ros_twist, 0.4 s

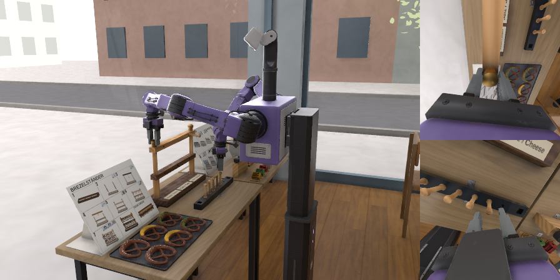R 390 -240 133, 2 0 -100, 49 -87 1, 40. L 618 65 331, 0 0 -100, -99 14 0, 33. Base. Camera -391 1601 792, 40 -88 -24, -91 -41 -1

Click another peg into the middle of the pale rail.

right_twist: {linear: {x: 0.000, y: 0.000, z: -0.002}, angular: {x: 0.02, y: 0.01, z: 0.00}}
right_gripper: {position: 0.040}
left_twist: {linear: {x: 0.000, y: 0.000, z: 0.000}, angular: {x: 0.00, y: 0.00, z: 0.00}}
left_gripper: {position: 0.000}
cmd_vel: {linear: {x: 0.000, y: 0.000}, angular: {z: 0.000}}
